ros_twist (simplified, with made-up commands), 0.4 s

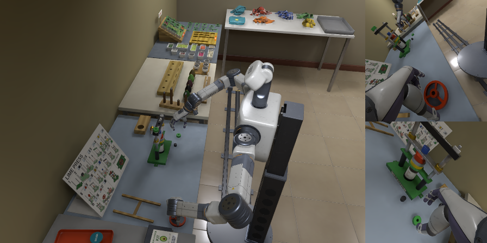R 527 -199 860, -1 0 -100, 85 53 -1, 58, tips 15 11 125, 24 83 125, 6 83 125, -10 40 66, -21 39 60. L 317 398 815, 0 0 -100, -36 93 0, 69, tips 15 11 123, 15 -104 124, 6 -44 74, -10 -40 66, -22 -39 59. Base. Camera 26 1223 2088, 25 -75 -62, -94 -33 2

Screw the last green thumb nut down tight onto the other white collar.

right_twist: {linear: {x: 0.016, y: -0.044, z: -0.089}, angular: {x: -0.02, y: 0.00, z: 0.31}}
right_gripper: {position: 0.057}
right_thumb: {thumb_x: 0.000, thumb_y: 0.000, thumb_z: 0.000}
right_index: {index_x: 0.000, index_y: 0.000, index_z: 0.000}
right_middle: {middle_x: 0.000, middle_y: 0.000, middle_z: 0.000}
right_ring: {ring_x: 0.000, ring_y: 0.000, ring_z: 0.000}
right_little: {little_x: 0.000, little_y: 0.000, little_z: 0.000}
left_twist: {linear: {x: 0.000, y: 0.000, z: 0.000}, angular: {x: 0.00, y: 0.00, z: 0.00}}
left_gripper: {position: 0.069}
left_thumb: {thumb_x: 0.000, thumb_y: 0.000, thumb_z: 0.000}
left_index: {index_x: 0.000, index_y: 0.000, index_z: 0.000}
left_middle: {middle_x: 0.000, middle_y: 0.000, middle_z: 0.000}
left_ring: {ring_x: 0.000, ring_y: 0.000, ring_z: 0.000}
left_little: {little_x: 0.000, little_y: 0.000, little_z: 0.000}
cmd_vel: {linear: {x: 0.000, y: 0.000}, angular: {z: 0.000}}
